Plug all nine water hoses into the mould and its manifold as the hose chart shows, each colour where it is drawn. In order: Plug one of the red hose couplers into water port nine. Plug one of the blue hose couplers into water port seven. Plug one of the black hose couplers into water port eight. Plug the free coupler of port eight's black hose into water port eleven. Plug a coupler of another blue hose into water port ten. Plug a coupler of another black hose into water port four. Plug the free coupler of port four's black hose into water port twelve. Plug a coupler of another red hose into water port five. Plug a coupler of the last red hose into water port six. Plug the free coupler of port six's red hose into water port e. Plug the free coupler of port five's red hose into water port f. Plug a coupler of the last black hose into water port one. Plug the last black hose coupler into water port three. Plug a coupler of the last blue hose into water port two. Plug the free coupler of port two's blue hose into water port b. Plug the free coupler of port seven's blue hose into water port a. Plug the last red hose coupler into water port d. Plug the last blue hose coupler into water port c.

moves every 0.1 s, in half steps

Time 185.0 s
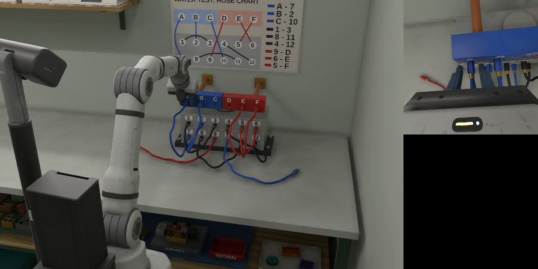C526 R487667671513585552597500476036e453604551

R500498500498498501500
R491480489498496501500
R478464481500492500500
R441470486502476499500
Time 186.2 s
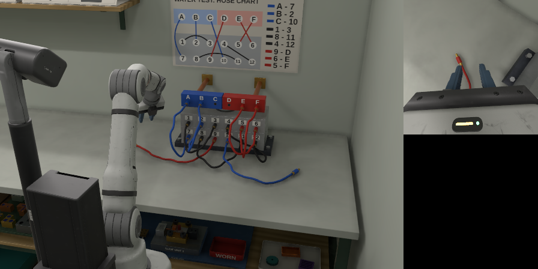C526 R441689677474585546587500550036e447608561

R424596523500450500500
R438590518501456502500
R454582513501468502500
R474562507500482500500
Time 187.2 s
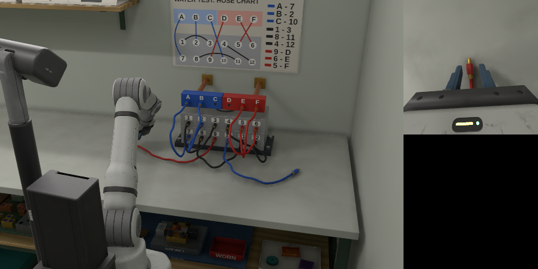C526 R428713681461585536567500574036e445620577

hold
R499508498500498500497
R499518498500498500496
R499522498
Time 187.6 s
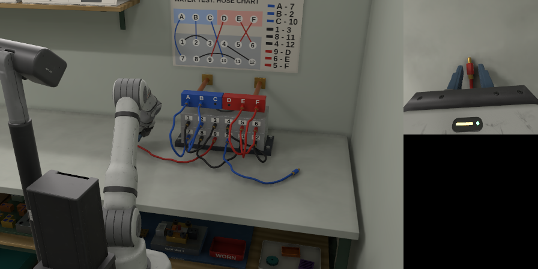C526 R428715681461585535567500574032e445621578

R499522498
R499516498500498500500
R499510498
R500504500
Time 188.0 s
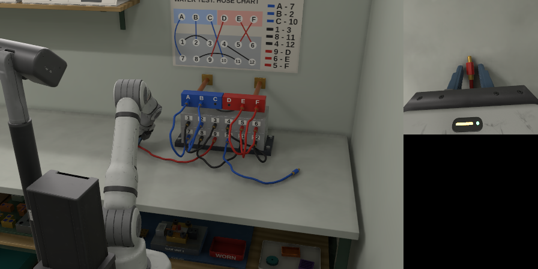C526 R428718681460585535566500575032e445622579

R500504500500500500497
R500504500500500500468
hold
hold
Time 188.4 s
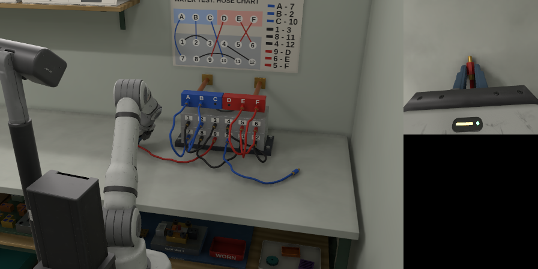C526 R428718681460585535566500575016e445622579

hold
hold
hold
R500480496
R502456492498504501500
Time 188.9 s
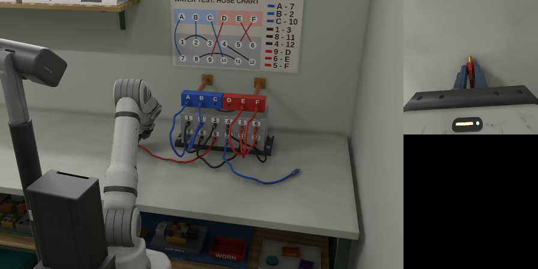C526 R428715681460585535566500575015e445621578

R509426477500508500500
R519412459500512500500
R527406442500520500500
R535414428500524500500
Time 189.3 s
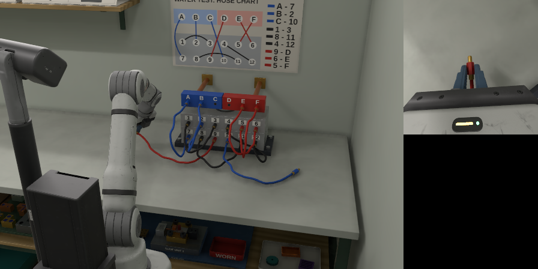C526 R432697671465585540575500566015e445611565

R538422419500526500500
R542430414499528498500
R547436410497530499500
R550440408497532499500
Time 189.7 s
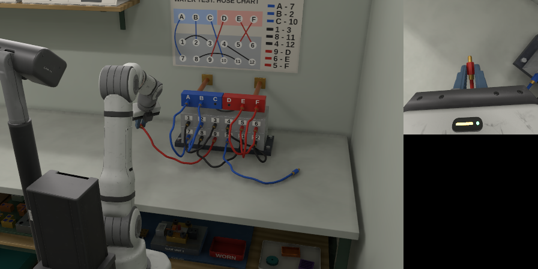C526 R440683654473585546586500551015e445599541

R553444409500530500500
R558448408500530500500
R564450411497530499500
R571452414497528499500
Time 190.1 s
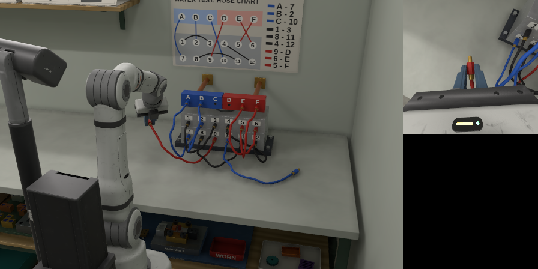C526 R452671634484585551595500530015e442594517

R580458420499528498500
R589462428499528498500
R602470444499528498500
R611476462497526499500
